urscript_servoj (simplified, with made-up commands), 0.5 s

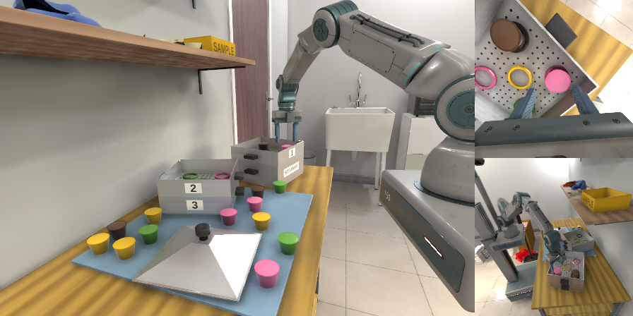R joints 46 54 -22 70 21 60 -2, 403 -539 158, 1 0 -100, -93 -37 -1, 63. Torso joints 537. Camera 401 543 382, 18 -95 -27, -98 -18 -4
servoj([0.7949, 0.9338, -0.3873, 1.2242, 0.3645, 1.0508, -0.0333])
rq_move(108)
set_torso([0.537])

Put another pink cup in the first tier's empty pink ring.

servoj([0.6267, 0.6928, -0.3359, 1.5992, 0.2911, 0.8561, -0.1700])
